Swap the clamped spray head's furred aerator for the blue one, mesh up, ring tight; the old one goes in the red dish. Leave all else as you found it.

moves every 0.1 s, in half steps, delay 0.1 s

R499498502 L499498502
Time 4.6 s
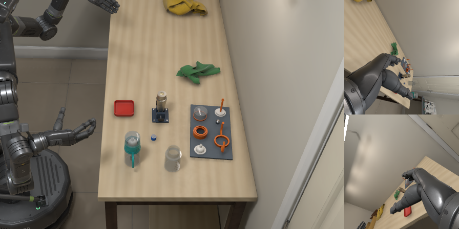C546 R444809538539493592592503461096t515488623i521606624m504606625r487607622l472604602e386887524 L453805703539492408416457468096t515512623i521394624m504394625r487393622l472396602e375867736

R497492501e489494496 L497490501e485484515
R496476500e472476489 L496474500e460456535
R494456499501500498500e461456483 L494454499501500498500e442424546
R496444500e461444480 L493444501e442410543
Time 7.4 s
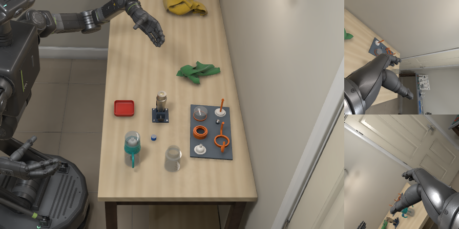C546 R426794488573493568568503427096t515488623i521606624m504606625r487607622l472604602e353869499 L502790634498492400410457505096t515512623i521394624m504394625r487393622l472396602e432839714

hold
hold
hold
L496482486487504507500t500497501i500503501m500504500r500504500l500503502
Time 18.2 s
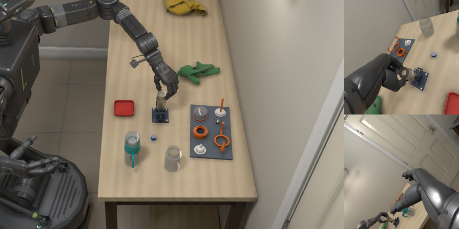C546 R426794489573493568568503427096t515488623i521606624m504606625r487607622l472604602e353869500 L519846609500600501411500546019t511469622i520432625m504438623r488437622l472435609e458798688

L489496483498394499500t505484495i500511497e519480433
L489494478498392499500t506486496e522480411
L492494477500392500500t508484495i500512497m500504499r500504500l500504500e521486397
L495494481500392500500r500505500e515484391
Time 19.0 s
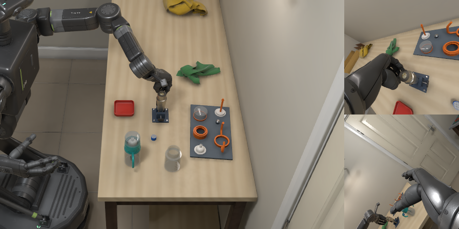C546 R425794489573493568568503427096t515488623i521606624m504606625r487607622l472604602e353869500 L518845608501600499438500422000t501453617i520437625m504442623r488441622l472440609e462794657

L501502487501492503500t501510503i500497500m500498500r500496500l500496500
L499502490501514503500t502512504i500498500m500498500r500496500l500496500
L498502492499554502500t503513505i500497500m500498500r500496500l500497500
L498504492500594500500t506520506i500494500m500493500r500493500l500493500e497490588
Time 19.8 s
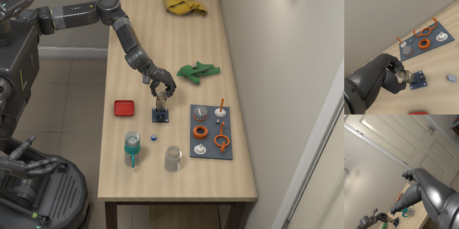C546 R425794488573493568568503427096t515488623i521606624m504606625r487607622l472604602e353869500 L518845606500600501400500499046t515487625i520426625m504425625r488426622l472424609e460794678

L500498504498614499500t501495500i501500501l501499500e482514570
L499498506498602499500t496491500
L500498504500596500500
L501498503500594500500
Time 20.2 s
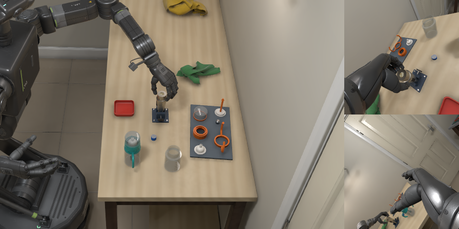C546 R426794488573493568568503427096t515488623i521606624m504606625r487607622l472604602e353869499 L518845606500600501424499565041t515482625i521426626m504426625r488425622l473423609e458798688

L501498503500594500500i500502500m500501500r500501500l500501500
L501498503498596499500t500494500i500506500m500505500r500505500l500505500
L501498503498600499500i500506500
L499500502498588499500t500495500i500506500m500505500r500505500l500505500
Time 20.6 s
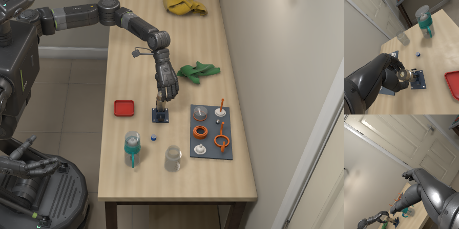C546 R426794488573493568568503427096t515488623i521606624m504606625r487607622l472604602e353869499 L518845606500600500479500598033t515477625i521429626m504430625r488429622l473427609e460806683

L499500502500560500500t500500499i500502499m500505500r500505500l500505500
L499500502500528500500m500505500r500505500l500505500
L498498503500504500500m500505500r500505500l500505500
L498498503500478500500t500491498i499506499m500500499r500504500l500504500
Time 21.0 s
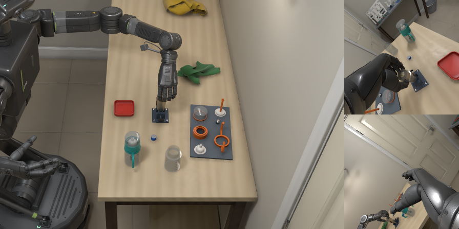C546 R426794488573493568568503427096t515488623i521606624m504606625r487607622l472604602e353869499 L518845606500600500506500600031t515478624i521430625m504434626r488435622l473433609e462807676

L500498504503444499500t501483496i499510498m500501498e484488553
L500498504501414498500t502476494i499513497m501504498
L498496503498404499500t504478495m501505498
L499498502498406499500t507479494i499514496m500506498
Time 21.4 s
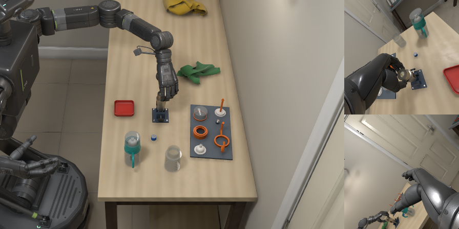C546 R426794488573493568568503427096t515488623i521606624m504606625r487607622l472604602e353869500 L518845607500600501458500591027t510473623i522430626m504433625r488438622l473436609e459804687

L498498499500408500500t509480495i499515496m500506498e490454517
L498498499500406500500t512481495
L495496497498406499500
L492496493498398499500t514482495i498516496m500502500
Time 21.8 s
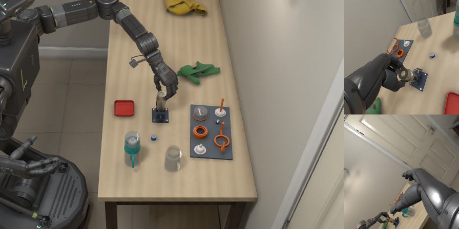C546 R426794488573493568568503427096t515488623i521606624m504606625r487607622l472604602e353869500 L519846608500600501413500549020t508470623i522432625m504438623r488438622l473436609e458796688

L491496491500388500500t515484495e517472432
L492496486500380500500e522474403
L494494483500376500500t509484495i500514496m500504499r500504500l500504500e520480385
L494492478498378499500i500512497e518492373
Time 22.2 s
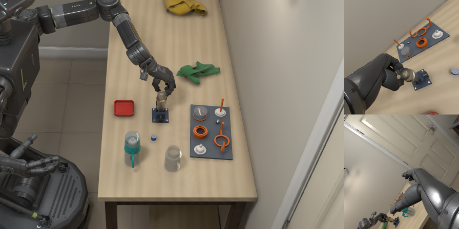C546 R426794489573493568568503427096t515488623i521606624m504606625r487607622l472604602e353869500 L518846610500600500404500473009t506463620i521438624m504440623r488439622l472437609e461792674

L497492477500376500500t511487497l500504500e510504366
L497492480501402498500t514492499i499508498m500499501r500499500l500499500e504510390
L499494481500442500500t512505503i499499499m500492502r500492500l500492501e501506425
Lt511522506i500490500m500486502r500489500l499486500
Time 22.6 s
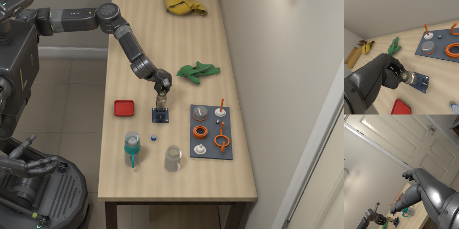C546 R425794488573493568568503427096t515488623i521606624m504606625r487607622l472604602e353869500 L518845609501600500440501420000t502453617i521438625m504439624r488439622l472437610e462793656

L500498484499502502500t512527507i500488500m500487501r500488500l500487500
L501500482501538503500t515531508i500490501r500491500
L499504481501580503500t518534507
L497504480499612502500t522536506e495494596
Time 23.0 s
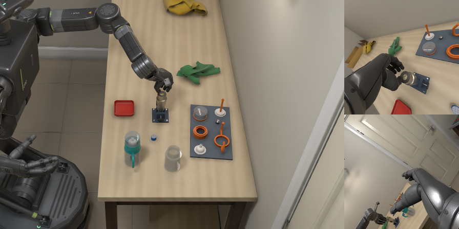C546 R425794489573493568568503427096t515488623i521606624m504606625r487607622l472604602e353869500 L519844609501600501424501435022t501463619i521426625m504427625r488426622l472424610e462792662

L493508480499624502500t525536505e489502606
L489510478499626502500t526534503e485508597
L498502495501622498500t504501500
L499498502500616500500t492486500e482516573
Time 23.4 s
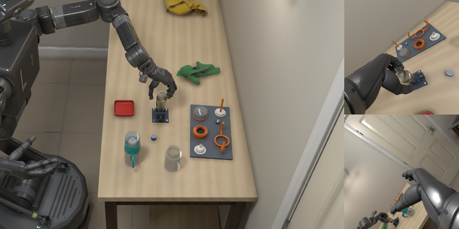C546 R425795487573493568568503427096t515488623i521606624m504606625r487607622l472604602e352869500 L518845605500600500401500512056t526497624i521426625m504426625r488426622l472424610e460793681

L501496507500606500500t489484500
L502496505498596499500t494490500
L501498503498592499500
L502498501500590500500t499498500
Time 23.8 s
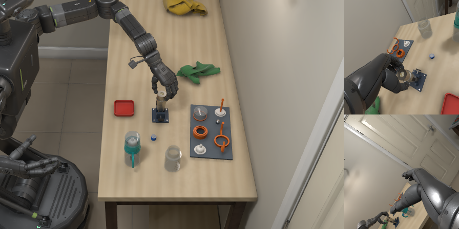C546 R426794488573493568568503427096t515488623i521606624m504606625r487607622l472604602e353869500 L518845606500600501425500566041t516482624i521426625m504426625r488426622l472424610e457796688

L501498503500592500500t499497500i500504500m500503500r500504500l500503500
L499500502500596500500t499496500i500505500m500504500r500505500l500504500
L499500502498600499500t500496500i500505500m500504500r500505500l500504500
L499498502498578499500t500496500i500501500m500504500r500505500l500505500
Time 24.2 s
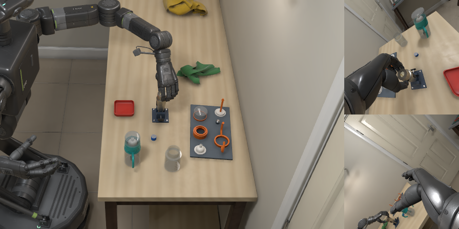C546 R426794488573493568568503427096t515488623i521606624m504606625r487607622l472604602e353869500 L518845606500600500487500599033t515478624i521429626m504430625r488430622l472428610e460805681

L499498502500544500500t500496500m500504500r500505500l500505500
L499498502500512500500t500501500m500504500r500505500l500506500
L499498502500494500500t500498500i500503500m500499500
L500498504501462498500t501488497i500507498m500501499e491484541
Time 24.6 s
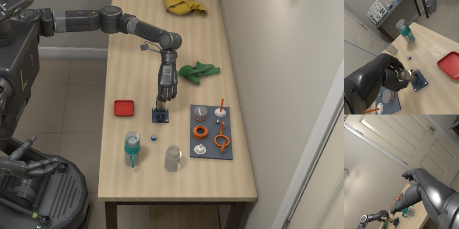C546 R426794488573493568568503427096t515488623i521606624m504606625r487607622l472604602e353869500 L518845606500600500504500600032t515478625i521430626m504433625r488436622l472434610e461806676

L500498504501430498500t502480495i500510498m500503499e485464565
L498498503500410500500t502485496i500507498
L497498501498406499500t504487497i499509498
L498496499498408499500t506485497i499511498m500504499e485448526
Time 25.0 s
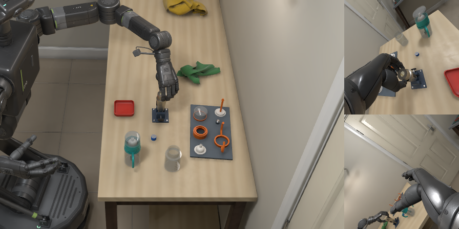C546 R426794488573493568568503427096t515488623i521606624m504606625r487607622l472604602e353869499 L518845607500600501453499588027t511474623i522430625m504433625r488437622l472435610e458799687

L498496499498412499500t508483496i499512497m500504498
L497496498498412499500t510481495i499513496m500504498e496442486
L496496495500412500500t511481495i499514496
L494496494500402500500t514481495e506450448
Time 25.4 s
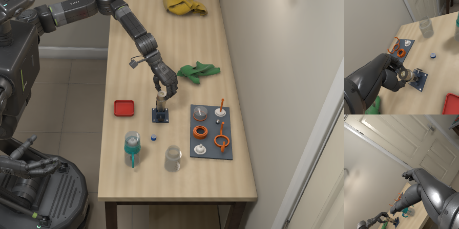C546 R426794488573493568568503427096t515488623i521606624m504606625r487607622l472604602e353870499 L519845608500600500412500547021t507470623i522431625m504437623r488437622l472435610e457789687

L493496492500392500500t515483495e512460424
L493494487498384499500e517472404
L495496484500378500500t516486496e518488386
L497494480501378498500t509487496i499508498e513494374
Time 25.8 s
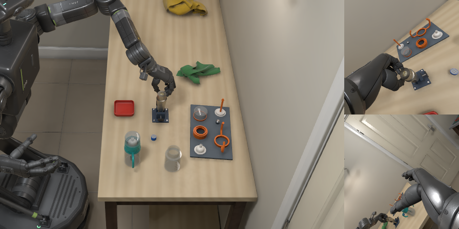C546 R426794489573493568568503427096t515488623i521606624m504606625r487607622l472604602e353869500 L518846609500600500402500483015t507466621i521435624m504437623r488437622l472435610e458784677

L498492478501376498500t510485496i499510498m500504500r500504500l500503500
L500492479501404498500
L502492480500442500500i500510498m500504500r500504500l501504500
L503494483500476500500t516491499i500511497m500504500r500503500l501504500
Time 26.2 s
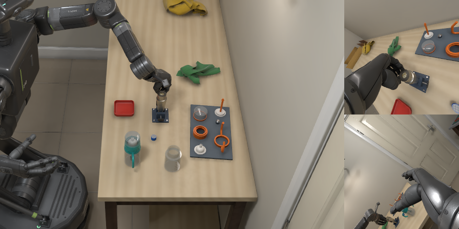C546 R425794488573493568568503427096t515488623i521606624m504606625r487607622l472604602e353869499 L517845609501600500440501420000t501453617i521438625m504441623r488441622l472438610e461786654

Li500512497m500504500r500503500
Lt514495500i499513496m500505499r500503500l500503500
Lt514494500i499514496r500503500l500503500
L504500484t514493499i499515495m501505498r500503500
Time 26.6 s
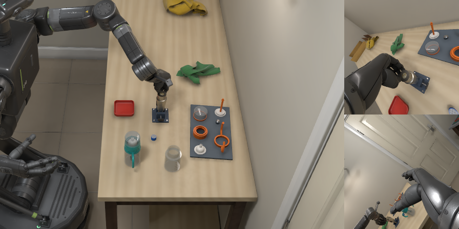C546 R425794489573493568568503427096t515488623i521606624m504606625r487607622l472604602e353869499 L517845609501600501443501418000t502452618i521438626m504443624r488444622l473442610e461786653

L503500499500500500500m501506499r500503500l500503500
Lt515492498i500516495
L503500495m500506498
Lt513493499r500501500l500501500
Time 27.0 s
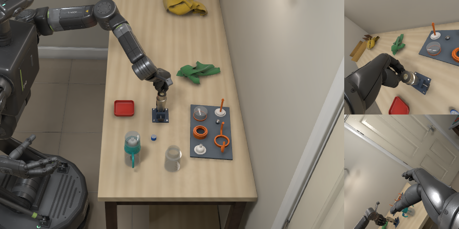C546 R425794488573493568568503427096t515488623i521606624m504606625r487607622l472604602e353869499 L518845610501600501444502417000t505449617i521443625m504442626r488447622l473445610e461786654

Lm500508497r500501500
Li499512496r500502500l500501500
Li499511496r500501500
Lt510505503i499504498m500501498r499494500l499494500
Lt508522506i500490500m500490500r500487500l499484501
Lt506532506i500483500m500487499r500477500l500483500
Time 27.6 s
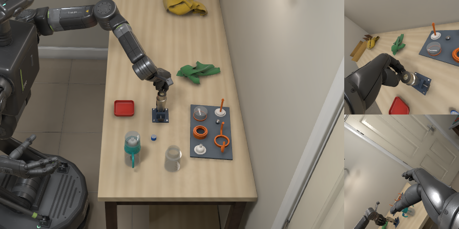C546 R425794488573493568568503427096t515488623i521606624m504606625r487607622l472604602e353869499 L518845610501600501444502417000t505449617i521441625m504439626r487442622l471439610e461786654

Lt507536507i500482501m500486500l501484499
Lt509539507i499490500
Lt512541506m500496500l500494499
Lt515544506
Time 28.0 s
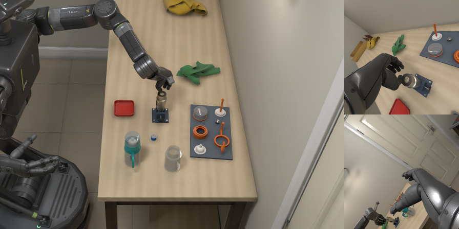C546 R426794489573493568568503427096t515488623i521606624m504606625r487607622l472604602e353869499 L519844612502600501444502417019t506459618i521424625m504425626r487425622l472423609e461785655

Lt518547504l500499500
Lt519550503
L490510465499504502500t520550501
L490510456498510503500
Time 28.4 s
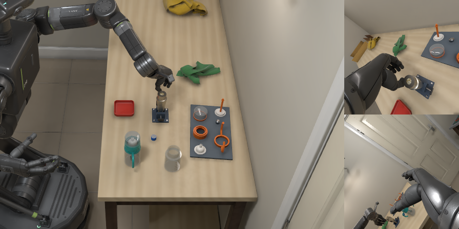C546 R425794489573493568568503427096t515488623i521606624m504606625r487607622l472604602e353869500 L518844610501600500442500418053t514493625i521424625m504425626r487424622l472422609e461785655

L501506473502520501500t513511499
L504498493499556502500t495480502
L501498507499594502500t491474503e497484588
L497498510499618502500t492480501
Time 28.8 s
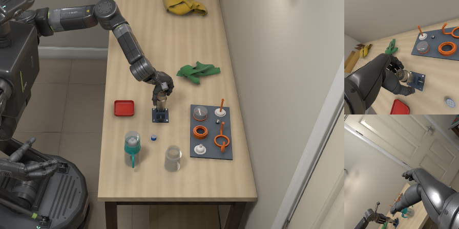C546 R426795487573493568568503427096t515488623i521606624m504606625r487607622l472604602e353869499 L518845606500600500418500442052t521492625i521424625m504425625r487424622l472422609e461784661

L495498504500624500500t495490500e485494613
L497498498498622499500
L498496499500618500500e484518590
L499498502500608500500e486522570
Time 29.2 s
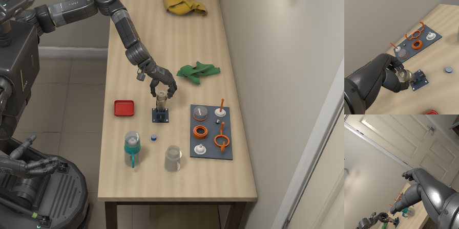C546 R425794488573493568568503427096t515488623i521606624m504606625r487607622l472604602e353869499 L517845606500600501402499521042t516482625i521424625m504425625r487424622l472422609e458786681

L503498504498596499500
L501500503497590501500
L501498503498586499500
L501498503498586499500
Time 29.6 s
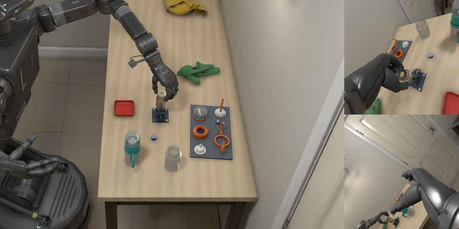C546 R426794488573493568568503427096t515488623i521606624m504606625r487607622l472604602e353869499 L518845606500600501433500574042t516482625i521424625m504425625r487424622l472422609e457793688

L501498503500590500500e517578477
L502498501500598500500e522592448
L499502502500598500500t499497500i500502500m500503500r500503500l500503500e521584425
L499502502498572499500t499495500i500505500m500505500r500506500l500505500
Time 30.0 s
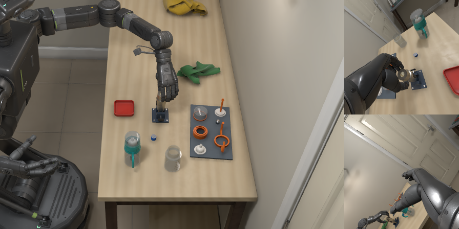C546 R426794488573493568568503427096t515488623i521606624m504606625r487607622l472604602e353869499 L518845606500600500489500599041t515481625i521425625m504426625r487425622l472423609e461808680

L497500501500540500500t500495500m500505500l500505500
L498496503t500494500i500505500m500505500r500506500l500505500
Lt500499500i500505500m500505500r500506500l500505500
Li500502500m500505500r500506500l500505500
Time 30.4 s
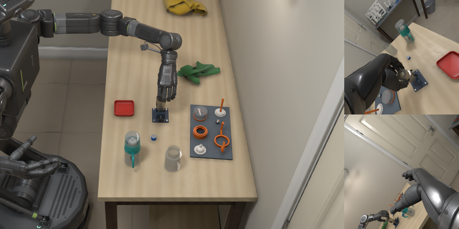C546 R426794488573493568568503427096t515488623i521606624m504606625r487607622l472604602e353869499 L518845606500600500507500600031t515477625i521430626m504431626r487433622l472430609e462810675

Lt501492498i500503499m500502499r500503500l500504500
Lt502479495i500509498m500504498
Lt503469490i500515496m500507497
Lt503468488i500517495m500509496
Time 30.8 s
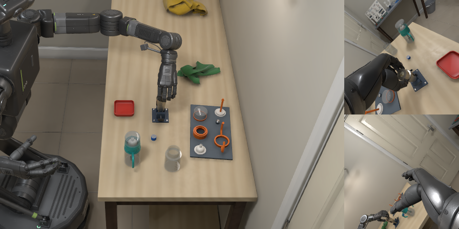C546 R426794488573493568568503427096t515488623i521606624m504606625r487607622l472604602e353869499 L518845607500600500507500600028t515474624i521430625m504432626r487436622l472434609e462810675

Li499519494m501510496r500501500l500502500
hold
L497496498
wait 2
L494496499500496500500t505466486i499520494m500511496
L492496498500488500500t505465485i499521493
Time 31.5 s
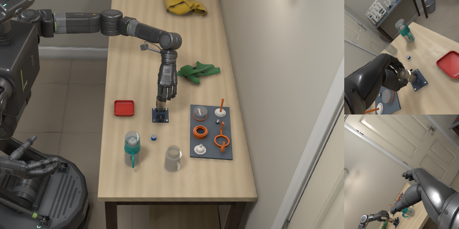C546 R426794488573493568568503427096t515488623i521606624m504606625r487607622l472604602e353869499 L518845607500600500506500600027t515473624i521430625m504432625r487437622l472436609e462810675

L494496499498480499500m501511496
L495496497498472499500
L495496497500466500500
L495496497500460500500
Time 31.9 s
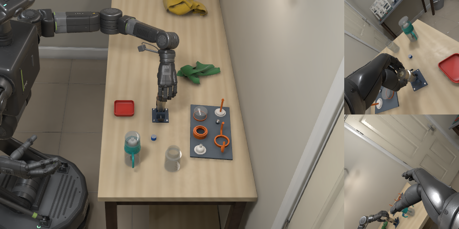C546 R426794488573493568568503427096t515488623i521606624m504606625r487607622l472604602e353869499 L518845607501600500492500600027t513473624i521431625m504432625r487437622l472436609e460810680

L495496497500454500500
L495496497498446499500
L497496498498434499500
L497496496497422501500e493474526
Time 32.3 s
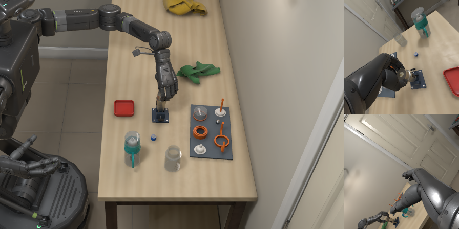C546 R426794488573493568568503427096t515488623i521606624m504606625r487607622l472604602e353869499 L517846607501600501460500592027t513473624i521431625m504432625r487437622l472436609e458809687

L497496496499414502500e496478511
L497496496500406500500t508464486
L497496496500396500500
L500496496498388499500
